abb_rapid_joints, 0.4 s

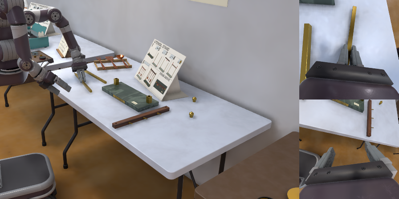R joints 72 -3 50 128 105 43 -31, 279 -373 935, 71 -2 -71, 42 -79 44, 94. L joints 7 62 14 83 65 46 29, 495 97 783, 3 -65 -76, -100 -5 0, 13. Torso joints 694. Base. Camera 15 -1952 1622, 39 82 -42, 91 -42 3
T_ROB_R: MoveAbsJ [71.5,-3.1,49.6,128.4,105.0,43.5,-31.4], vmax, fine, tool0;
T_ROB_R: g_MoveTo 94.0;
T_ROB_L: MoveAbsJ [7.2,62.5,13.8,83.4,64.7,46.2,28.5], vmax, fine, tool0;
T_ROB_L: g_MoveTo 13.1;
Set_torso [694.3];
Set_base [0.0,0.0,0.0];

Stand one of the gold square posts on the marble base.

T_ROB_L: MoveAbsJ [7.2,55.0,13.1,88.5,62.0,47.6,32.3], vmax, fine, tool0;
T_ROB_L: g_MoveTo 0.0;
Set_base [0.0,0.3,0.0];
